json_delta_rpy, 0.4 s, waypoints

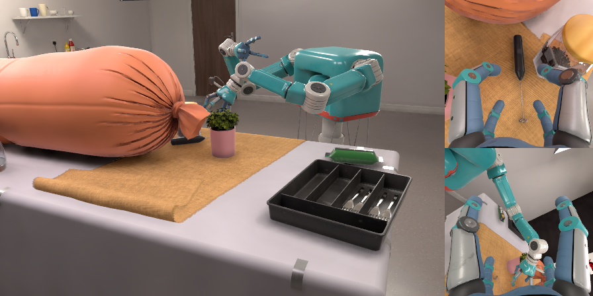R 390 -85 323, -28 96 -7, 92 29 25, 126, tips 0 -73 123, 72 0 123, 0 72 123, -72 0 123. L 679 134 124, 62 -16 -77, 46 -72 53, 73, tips 0 44 123, 43 0 123, 0 -43 123, -43 0 123. Camera 1125 1550 516, -30 -89 -34, -94 33 -3

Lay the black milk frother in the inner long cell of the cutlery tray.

{"right": {"position": {"x": -0.4, "y": 0.0, "z": 0.1}}, "left": {"position": {"x": 42.2, "y": -18.4, "z": -51.9}, "rotation": {"roll": -1.1, "pitch": 1.8, "yaw": 3.9}, "thumb": {"thumb_x": 0.0, "thumb_y": 0.1, "thumb_z": 0.0}, "index": {"index_x": 0.3, "index_y": 0.0, "index_z": 0.0}, "middle": {"middle_x": 0.0, "middle_y": -0.4, "middle_z": 0.0}, "ring": {"ring_x": -0.3, "ring_y": 0.0, "ring_z": 0.0}}}
